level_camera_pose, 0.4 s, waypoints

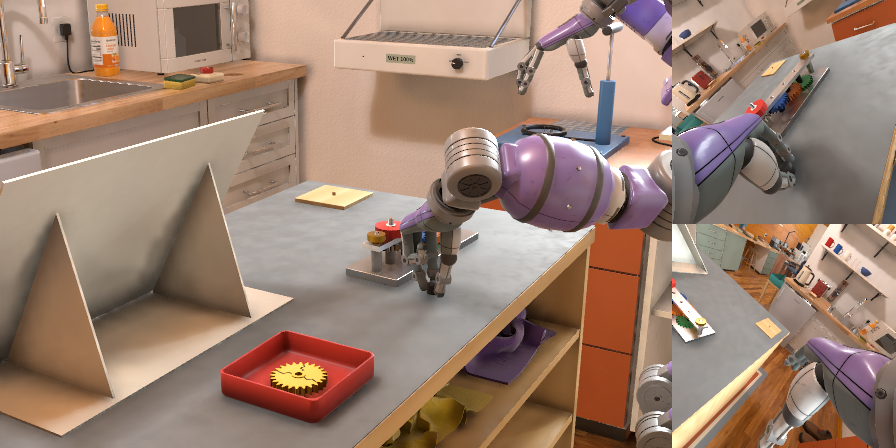R 396 274 1624, 0 100 0, -95 0 32, 96, tips 15 -12 123, 21 106 124, 4 106 125, -13 107 122. L 133 467 1169, 0 100 0, 44 0 -90, 13, tips 14 -31 125, 24 -58 126, 6 -59 125, -10 -40 60. Base. Camera 489, 0 31 95, 100 1 0
R599568656500600500405500532096t500500500i500500500m500500500r500500500 L533617542500600500544500410013t500500500i500500500m500500500r500500500 B500500500

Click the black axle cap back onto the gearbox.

L531602547501600500562499421000t502490497i499505499m500504499r500498497
